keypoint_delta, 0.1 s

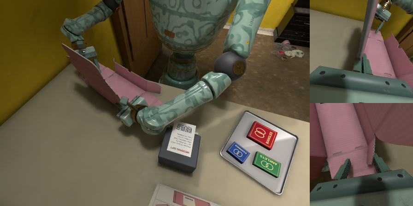R -337 502 562, 25 83 -50, -71 -20 -68, 66. L -163 490 356, -70 38 60, 62 -6 78, 2. Base. Camera 546, -3 81 59, 100 3 0

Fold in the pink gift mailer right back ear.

R524496507492502500499503505 L499499502499508493504507500 B500500500
